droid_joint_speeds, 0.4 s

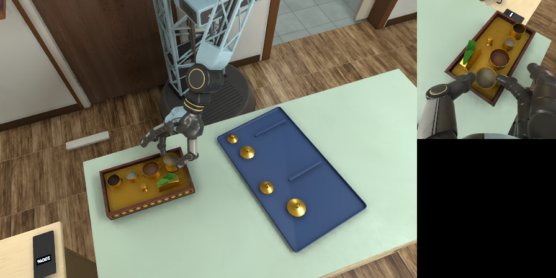R joints 2 44 -40 114 139 -2 -3, 606 -496 87, 16 -60 -78, -96 -29 3, 42, tips 0 -35 176, 30 94 176, 0 31 178, -30 101 174. Torso joints 471. Camera 1080 -630 948, -46 26 -85, 54 84 -3

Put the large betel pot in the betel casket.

[-0.04, 0.12, -0.05, -0.01, 0.02, 0.09, 0.06, 0.82, 0.000, 0.000, 0.000, 0.000, 0.000, 0.000, 0.000, 0.000, 0.000, 0.000, 0.000, 0.000, 0.000]
